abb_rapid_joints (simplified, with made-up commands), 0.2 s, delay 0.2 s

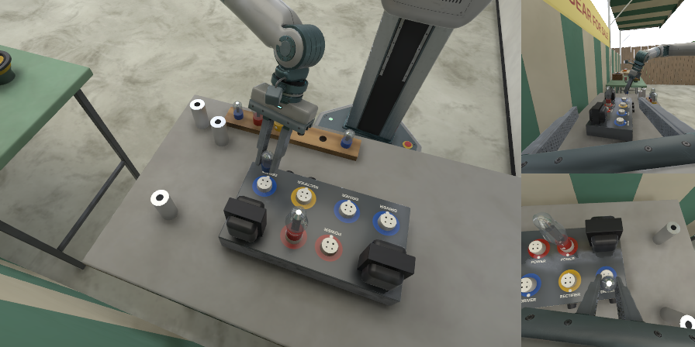R joints 96 38 -103 103 -110 74 -102, 704 -201 138, 39 -5 -92, -13 -99 0, 28. L joints 32 40 4 82 117 -83 125, 660 340 254, 32 -94 -7, -94 -33 11, 128. Torso joints 649. Base. Camera 1045 -39 701, -47 -25 -85, -44 90 -2
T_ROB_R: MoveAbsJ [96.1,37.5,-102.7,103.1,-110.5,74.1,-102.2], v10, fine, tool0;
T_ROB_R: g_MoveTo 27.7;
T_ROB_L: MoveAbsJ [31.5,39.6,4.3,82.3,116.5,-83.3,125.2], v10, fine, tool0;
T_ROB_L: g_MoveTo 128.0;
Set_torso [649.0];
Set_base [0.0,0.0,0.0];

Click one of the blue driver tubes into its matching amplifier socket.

T_ROB_R: MoveAbsJ [96.0,37.1,-102.3,100.0,-109.9,72.2,-107.1], v80, fine, tool0;
T_ROB_R: g_MoveTo 0.2;
